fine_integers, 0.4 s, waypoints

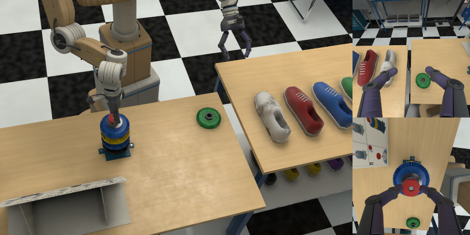R 409 -243 224, 0 0 -100, -98 19 0, 35, tips 0 -26 146, 0 25 146. L 439 259 343, 72 -15 -67, -22 -98 -1, 61, tips 0 39 146, 0 -38 147. Base. Camera 1184 -551 1381, -47 36 -81, 50 86 9
40919,-24275,22381,19977,-24229,18,3460,0,-2603,14561,0,2518,14639,43871,25858,34315,27870,-3104,12306,6105,0,3927,14572,0,-3838,14667,0,0,0

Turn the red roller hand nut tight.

40932,-24274,22511,20358,-23880,-1,4270,0,-3122,14604,0,2979,14686,43888,25863,34306,27870,-3102,12300,6160,0,4025,14562,0,-3929,14664,0,5,1
